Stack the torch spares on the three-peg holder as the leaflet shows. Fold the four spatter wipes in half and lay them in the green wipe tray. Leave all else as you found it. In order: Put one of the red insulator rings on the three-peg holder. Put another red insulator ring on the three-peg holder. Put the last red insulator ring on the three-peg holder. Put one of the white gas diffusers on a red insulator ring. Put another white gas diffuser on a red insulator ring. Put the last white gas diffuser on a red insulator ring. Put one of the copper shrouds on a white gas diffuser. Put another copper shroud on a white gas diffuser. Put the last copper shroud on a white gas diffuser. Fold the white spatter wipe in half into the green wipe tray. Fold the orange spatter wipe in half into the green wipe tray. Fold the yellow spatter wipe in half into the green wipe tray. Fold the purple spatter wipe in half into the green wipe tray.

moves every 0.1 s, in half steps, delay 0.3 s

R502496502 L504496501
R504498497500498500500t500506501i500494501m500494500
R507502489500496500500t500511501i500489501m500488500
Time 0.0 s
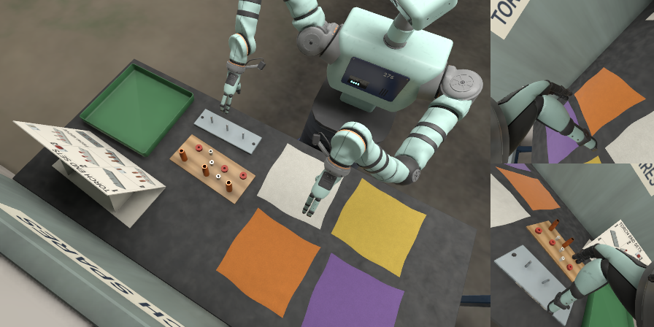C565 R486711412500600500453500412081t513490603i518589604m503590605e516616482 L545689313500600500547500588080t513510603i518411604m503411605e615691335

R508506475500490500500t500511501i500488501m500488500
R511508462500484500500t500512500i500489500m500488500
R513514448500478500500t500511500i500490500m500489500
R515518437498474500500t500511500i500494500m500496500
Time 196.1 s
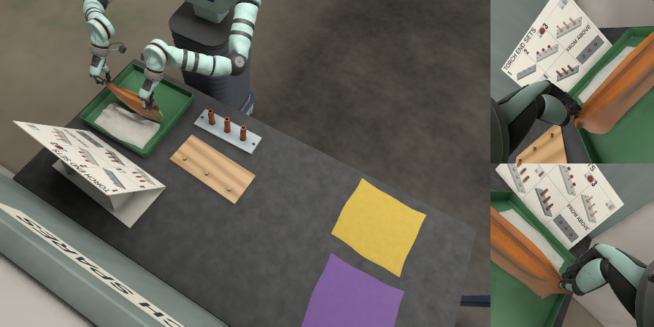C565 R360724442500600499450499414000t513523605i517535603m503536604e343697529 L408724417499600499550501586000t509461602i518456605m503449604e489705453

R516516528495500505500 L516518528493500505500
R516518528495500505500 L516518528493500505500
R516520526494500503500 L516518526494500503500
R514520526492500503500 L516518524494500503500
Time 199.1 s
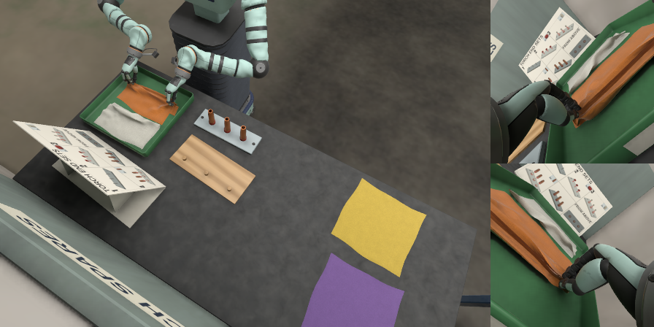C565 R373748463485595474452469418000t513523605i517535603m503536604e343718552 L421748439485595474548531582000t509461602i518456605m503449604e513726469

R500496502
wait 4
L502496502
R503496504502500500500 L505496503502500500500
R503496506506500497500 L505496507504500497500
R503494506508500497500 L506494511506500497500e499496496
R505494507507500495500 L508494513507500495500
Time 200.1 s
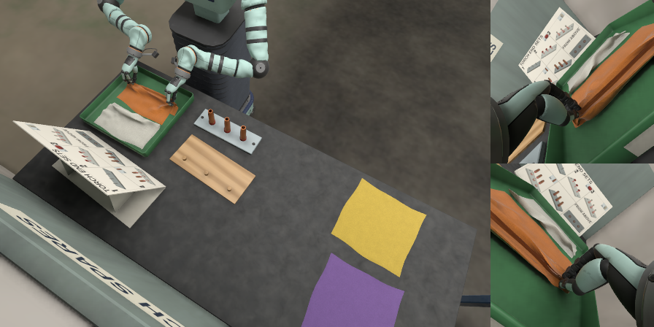C565 R373748463485595474452470418000t513523605i517535603m503536604e343718552 L421748439485595474548530582000t509461602i518456605m503449604e513726469

R505494509509500495500 L508494515509500495500
R505494509509500495500 L508494517511500494500
R505494509509500495500 L508494515511500494500
R505494507511500494500 L508494513511500492500
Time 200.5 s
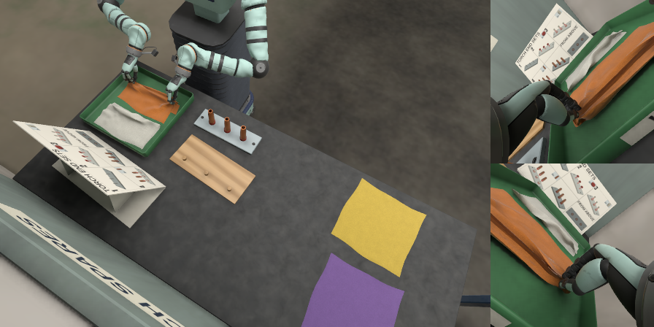C565 R374747465488597479451476416000t513523605i517535603m503536604e343718551 L422747441487597479549525584000t509461602i518456605m503449604e513726468

R505494507511500494500 L508496513511500492500
R505496507511500494500 L508496513509500495500
R505496507509500493500 L508496513509500495500
R505496507509500495500 L506496511511500494500
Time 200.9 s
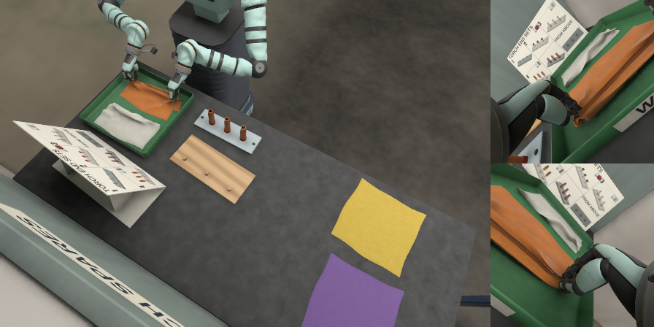C565 R375747466492599487450485415000t513523605i517535603m503535604e343718550 L424747444492599487550515585000t509461602i518456605m503449604e511727469

R503498508511500494500 L506498511509500495500
R503498506509500495500 L505498509507500495500
R503496506508500497500 L505496507507500495500
R503496504506500497500 L505496505505500495500
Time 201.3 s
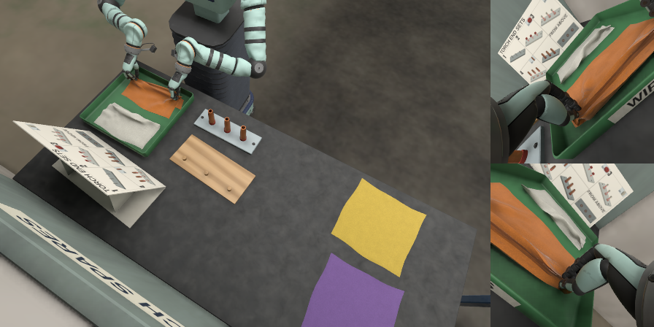C565 R376747468497600495449494414000t514524605i517535603m503535604e344718549 L425747447496600495551506586000t509461602i518456605m503449604e510727470

R503498504 L503498506
hold
hold
R500496502
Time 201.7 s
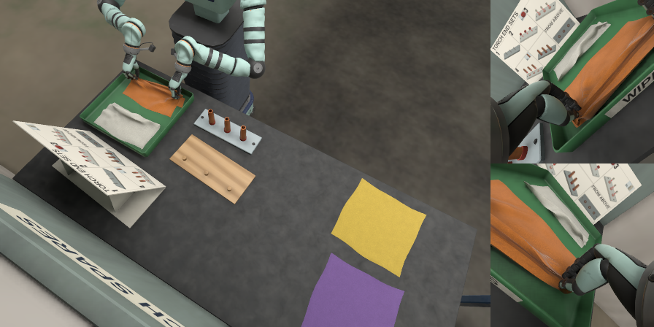C565 R377747469500600500449500414000t514524605i517535603m503535604e344717548 L426747448500600500551500586000t509461602i518456605m503449604e509728470

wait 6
R500494500e495492497 L502492500
R500488498 L499488496
R498482498498500502500 L497482492498500502500
R497476496494500503500 L495476491496500503500
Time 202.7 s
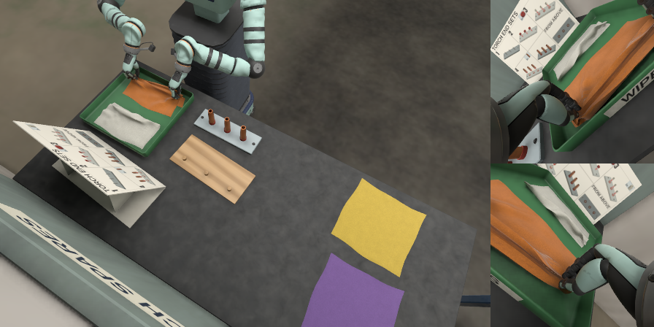C565 R377747469500600500449500414000t514524605i517535603m503535604e344717548 L426747449500600500551500586000t509461602i518456605m503449604e509728470

R495468495494500503500 L494470489494500503500
R493464491495500505500 L492464485493500505500
R492462489493500505500 L489460481493500505500e489482479
R492460489492500503500 L489460479492500503500
